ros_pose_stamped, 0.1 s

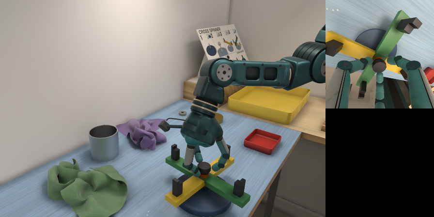R 398 392 97, -3 -18 -98, -16 -97 18, 41, tips 0 -29 152, 25 15 152, -25 14 152. Camera 166 890 487, 54 -74 -39, -81 -59 0
pose: {position: {x: 0.3985, y: 0.3917, z: 0.0970}, orientation: {x: 0.993, y: -0.080, z: -0.010, w: 0.090}}
gripper: {position: 0.0409}
thumb: {thumb_x: 0.0000, thumb_y: -0.0287, thumb_z: 0.1522}
index: {index_x: 0.0252, index_y: 0.0146, index_z: 0.1521}
middle: {middle_x: -0.0247, middle_y: 0.0142, middle_z: 0.1520}

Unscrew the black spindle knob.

pose: {position: {x: 0.3979, y: 0.3922, z: 0.0968}, orientation: {x: 0.967, y: -0.238, z: -0.021, w: 0.085}}
gripper: {position: 0.0408}
thumb: {thumb_x: 0.0000, thumb_y: -0.0281, thumb_z: 0.1523}
index: {index_x: 0.0251, index_y: 0.0149, index_z: 0.1520}
middle: {middle_x: -0.0240, middle_y: 0.0143, middle_z: 0.1522}
